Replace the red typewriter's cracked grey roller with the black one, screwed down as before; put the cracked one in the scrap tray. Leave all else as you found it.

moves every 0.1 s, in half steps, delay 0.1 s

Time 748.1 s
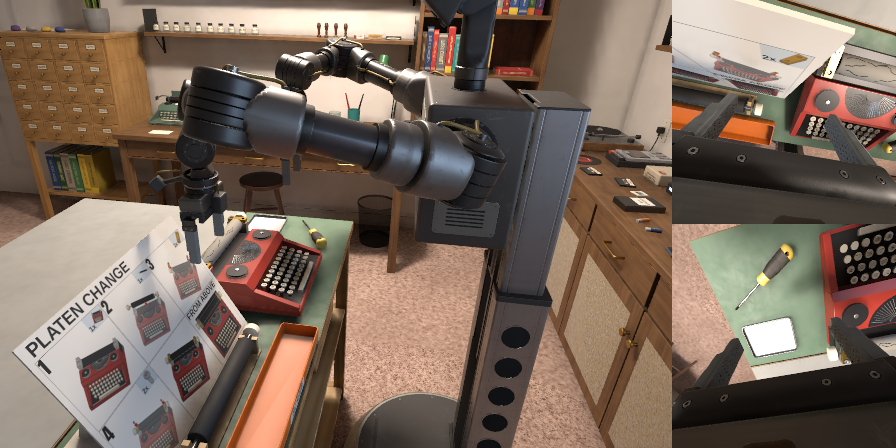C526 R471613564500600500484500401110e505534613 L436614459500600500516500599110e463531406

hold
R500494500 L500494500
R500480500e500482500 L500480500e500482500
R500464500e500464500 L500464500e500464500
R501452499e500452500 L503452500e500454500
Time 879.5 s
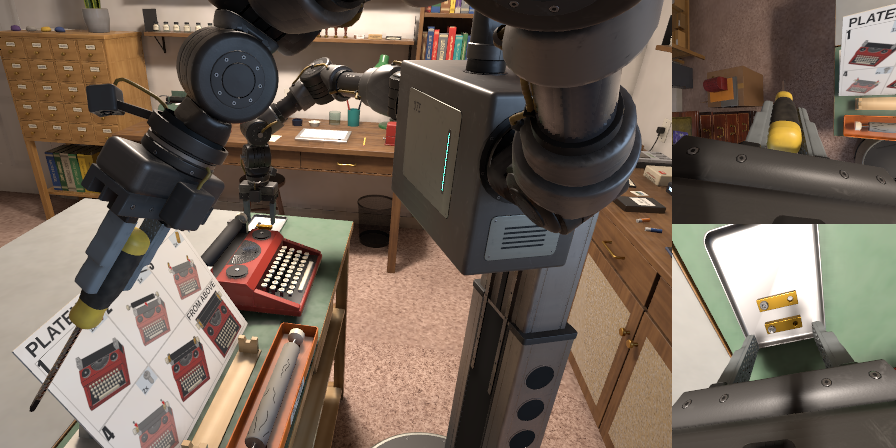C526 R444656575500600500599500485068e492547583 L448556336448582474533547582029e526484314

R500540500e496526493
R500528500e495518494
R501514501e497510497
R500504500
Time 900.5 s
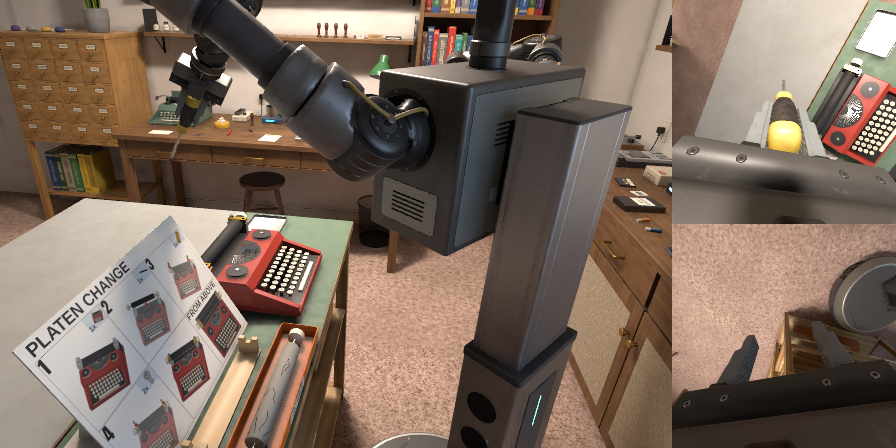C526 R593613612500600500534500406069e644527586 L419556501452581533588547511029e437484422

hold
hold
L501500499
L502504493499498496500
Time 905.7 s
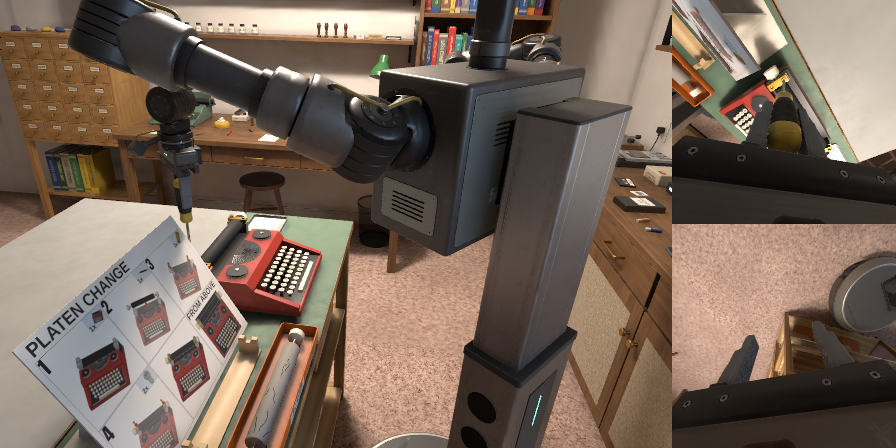C526 R592613612500600500534500406069e644527586 L419598479500600500460500592029e424507422

L501492501500528500500
L501488501
L501488501500492500500
L501492499500450500500
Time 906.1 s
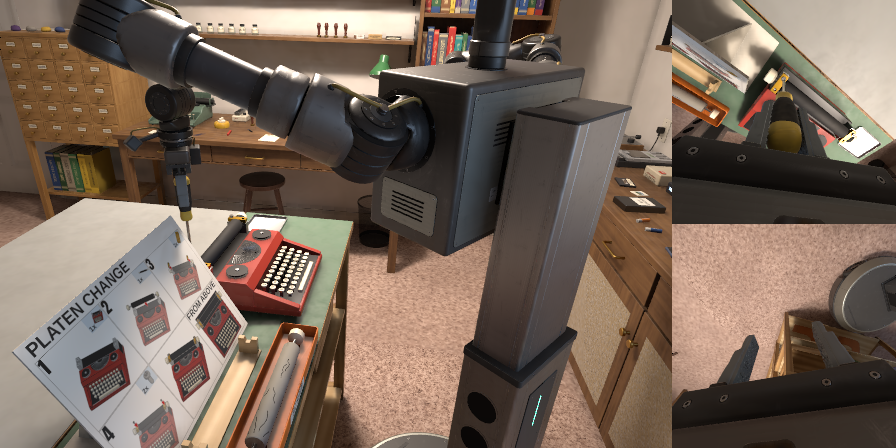C526 R592613612500600500534500406069e644527586 L420597480500600500470500595029e424506422

L499496499500408500500
L499500499500386500500
L499500499500382500500e499504499
L500500500500382500500
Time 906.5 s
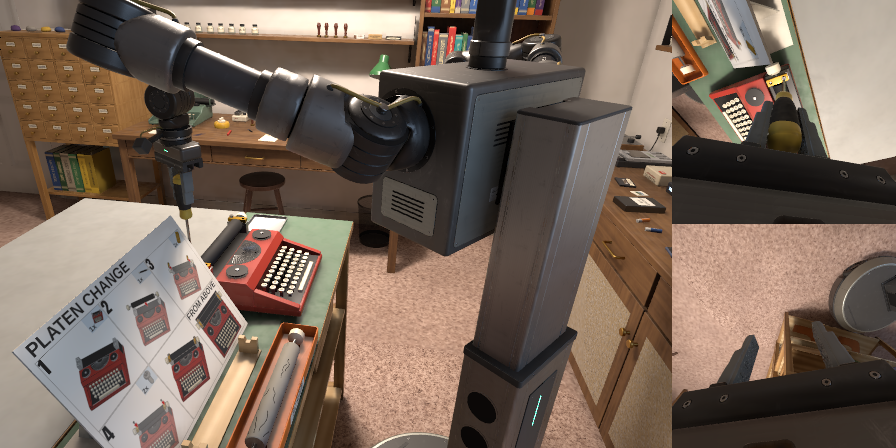C526 R592613612500600500534500406069e644527586 L419597479500600500413500549029e423508421

L501498501500380500500e499502499
L500500500500380500500
L499500499500380500500
L500500497500382500500
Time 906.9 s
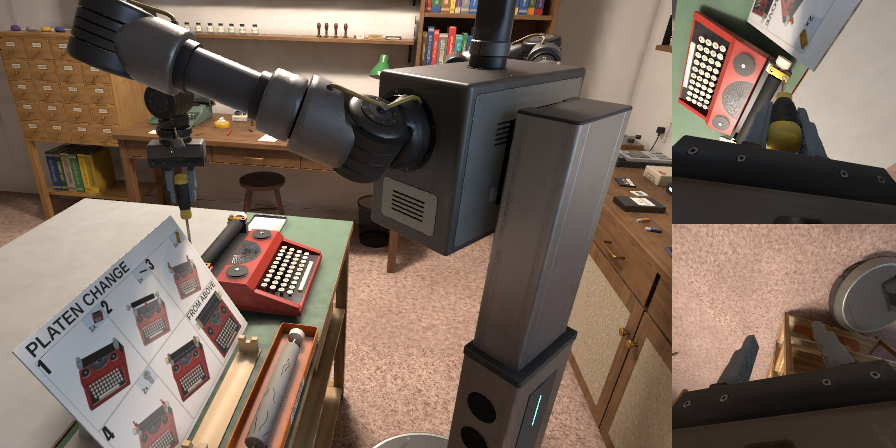C526 R592613612500600500534500406069e644527586 L419596479500600500406500465029e422510421

L500500497500382500500e497508497
L500500500500382500500e504490502
L501498501500382500500
L503496500499382501500e500500500
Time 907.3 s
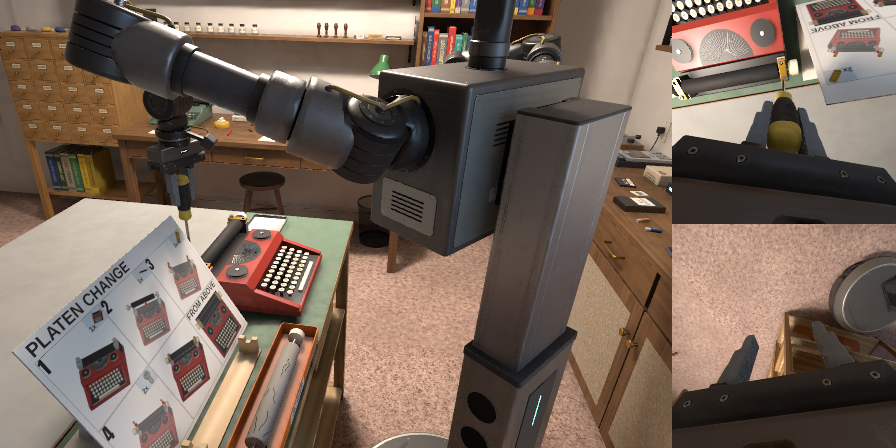C526 R592613612500600500534500406069e644528586 L419596479500600501465501406029e422510420

L501500499500380500500
L499500499500380500500e500498500
L499500499500382500500e504488502
L500498500500382500500
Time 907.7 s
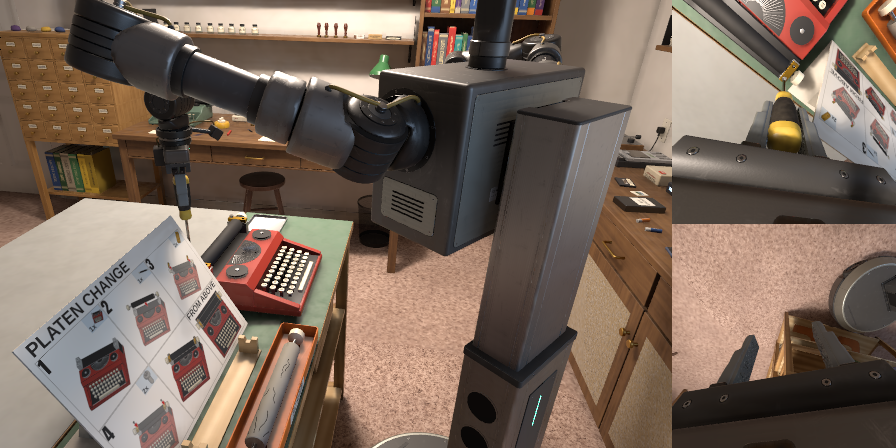C526 R592613612500600500534500406069e644527586 L419596479500600500549500413029e422510420

L503500500500380500500
L501500499500380500500e500500503
L500500500500382500500e505486506
L500498500500382500500
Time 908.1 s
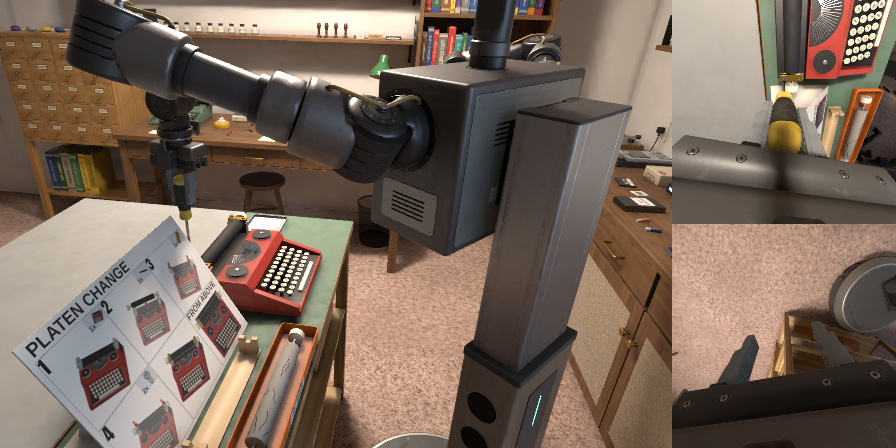C526 R592613612500600500534500406069e644527586 L419597479499600500598501480029e422510421

L501498499500388500500
L500500500500428500500e499504499
L500500500
L500498500501496499500
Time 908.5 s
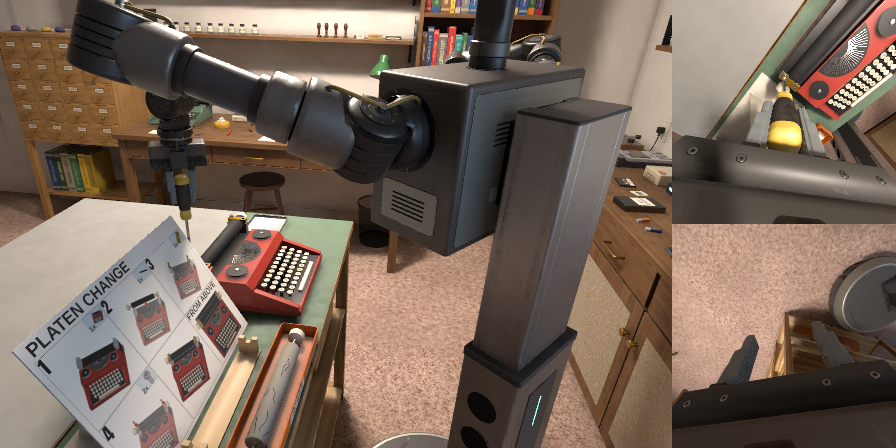C526 R592613612500600500534500406069e644528586 L419597479499600500594501533029e422511421

hold
L500498500500500500500
L500500500
L500506500
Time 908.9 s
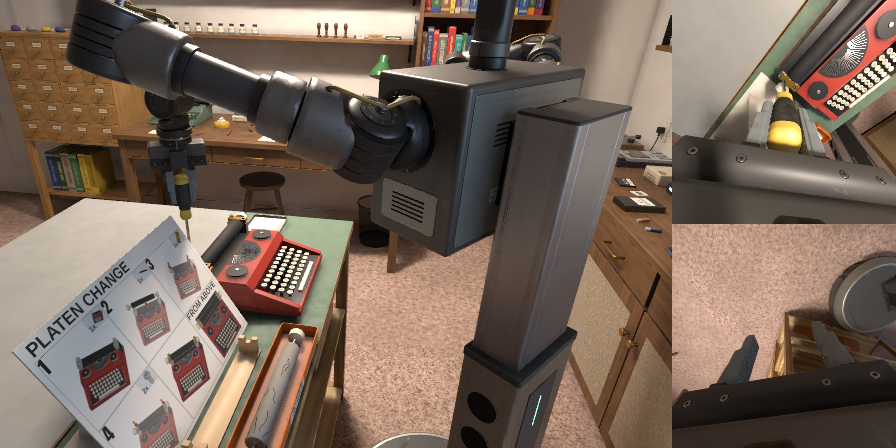C526 R592613612500600500534500406069e644528586 L419596479500600500594500533029e422511420

L501510499
L501510499
L501508499500508500500
L500504500500548500500
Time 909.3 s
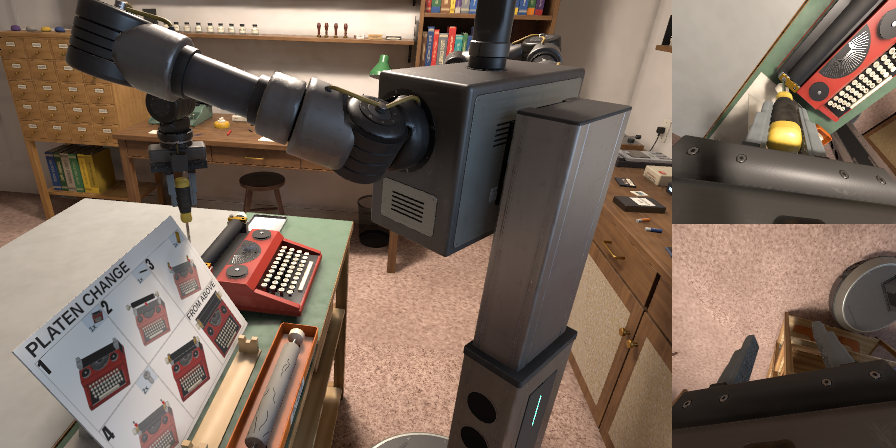C526 R592613612500600500534500406069e644528586 L419598479500600500594500533029e422512421

L499502499500590500500
L499502499500614500500e504488502
L499502499500618500500
L500502500500620500500
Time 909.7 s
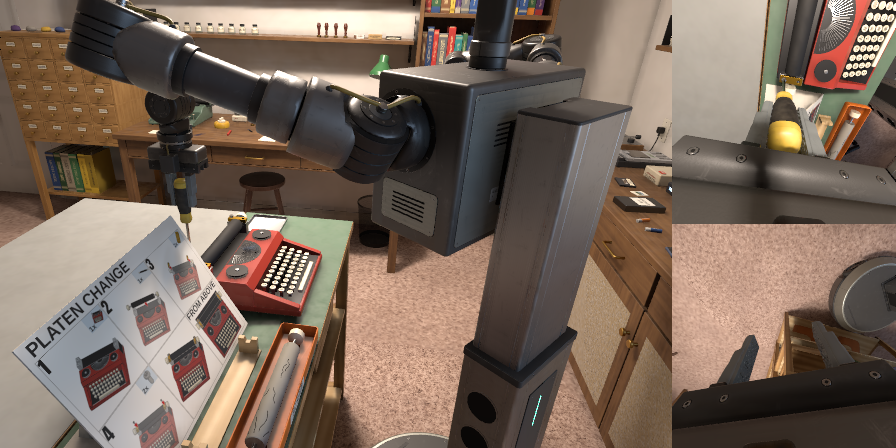C526 R592613612500600500534500406069e644527586 L419598479500600501591500459029e422510421

L500502500500620500500e505486506
L500502500500618500500
L500502500500620500500
L500502500500620500500e499504501
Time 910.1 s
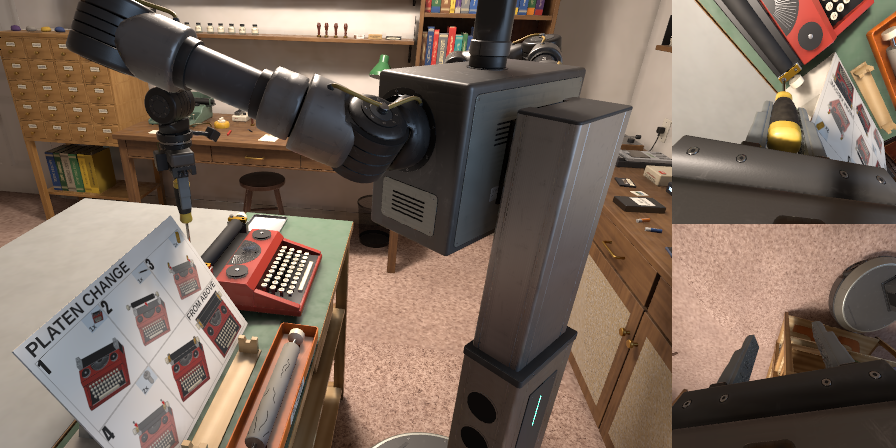C526 R592613612500600500534500406069e644527586 L419598479500600500528500404029e423508421

L500502500500620500500
L500502500500620500500
L500502500500620500500
L500502500500618500500e499506499
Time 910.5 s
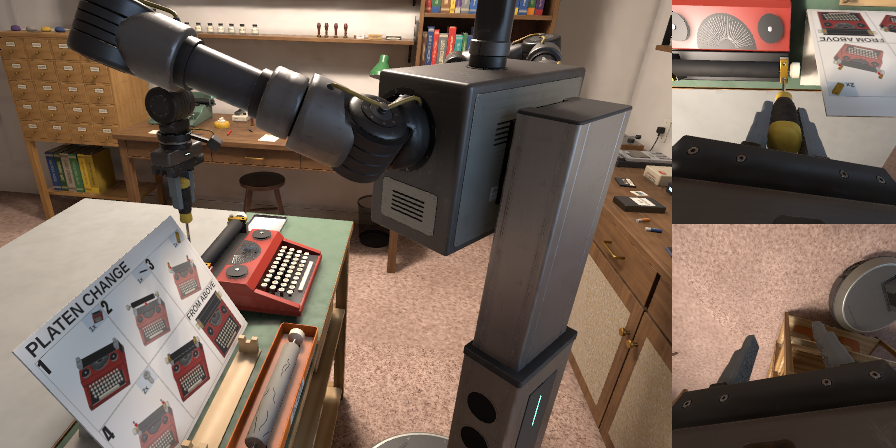C526 R592613612500600500534500406069e644527586 L419599479500600500454500411029e423508422

L499502501500620500500
L499502501501620499500
L500502500501618499500
L500502500500618500500e497504497
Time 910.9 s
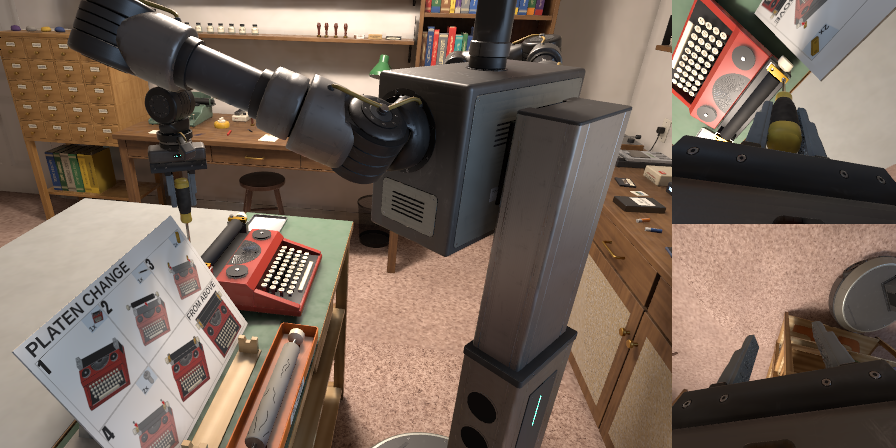C526 R592613612500600500534500406069e644528586 L419599479500600500403500478029e424508422

L501502501500618500500
L500502500499620499500
L500502500500620497500
L500502500501620499500e497506497
